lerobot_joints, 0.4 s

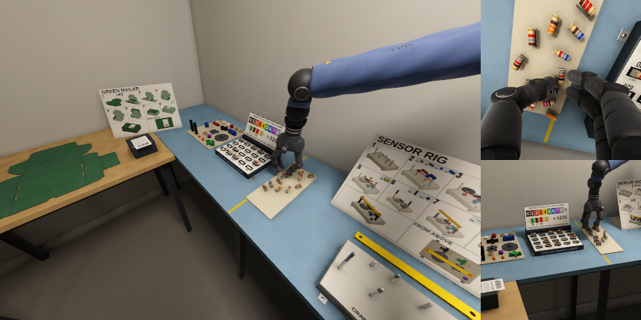R joints 119 28 -118 111 -69 19 107, 709 -98 61, -1 0 -100, 45 89 0, 16, tips 0 -20 177, 15 19 178, -15 19 178. Torso joints 534. Camera 141 9 541, 77 13 -62, 16 -99 0
{"j1.pos": 119.1, "j2.pos": 27.6, "j3.pos": -117.8, "j4.pos": 111.0, "j5.pos": -68.6, "j6.pos": 19.3, "j7.pos": 107.4, "grip.pos": 11, "thumb_x.pos": 0.0, "thumb_y.pos": -20.3, "thumb_z.pos": 176.6, "index_x.pos": 15.2, "index_y.pos": 18.6, "index_z.pos": 178.0, "middle_x.pos": -15.2, "middle_y.pos": 18.7, "middle_z.pos": 178.4, "t1.pos": 533.7}

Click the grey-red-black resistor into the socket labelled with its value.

{"j1.pos": 118.8, "j2.pos": 27.5, "j3.pos": -117.9, "j4.pos": 110.9, "j5.pos": -68.4, "j6.pos": 19.0, "j7.pos": 106.9, "grip.pos": 11, "thumb_x.pos": 0.0, "thumb_y.pos": -20.4, "thumb_z.pos": 176.6, "index_x.pos": 15.2, "index_y.pos": 18.1, "index_z.pos": 178.0, "middle_x.pos": -15.2, "middle_y.pos": 18.8, "middle_z.pos": 178.3, "t1.pos": 533.6}
